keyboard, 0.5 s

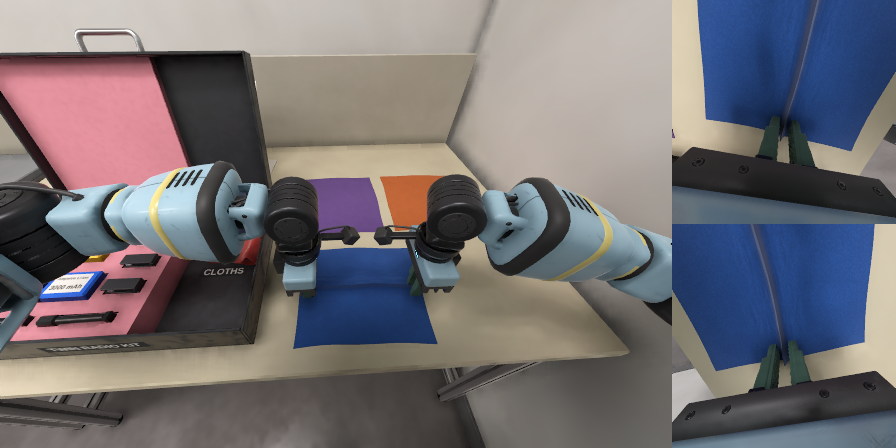R 160 410 233, -1 100 1, -3 -1 100, 14. L -57 409 229, 1 100 1, 4 1 -100, 14. Base. Head 0 45. Camera 423, 0 71 71, 100 0 0

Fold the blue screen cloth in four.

R> r1 s1 x14 L> a1 x7
